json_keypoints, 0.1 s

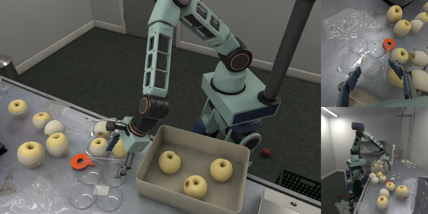R 566 204 110, 48 -13 -87, 8 -98 19, 96. Camera 575 755 845, -22 -70 -68, -95 30 0
{"arm": {"points": [508.3, 220.0, 214.5, 561.4, 261.0, 99.3, 570.3, 147.3, 121.6]}}

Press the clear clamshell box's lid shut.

{"arm": {"points": [523.9, 277.1, 204.3, 587.8, 302.4, 90.1, 581.4, 190.6, 120.8]}}
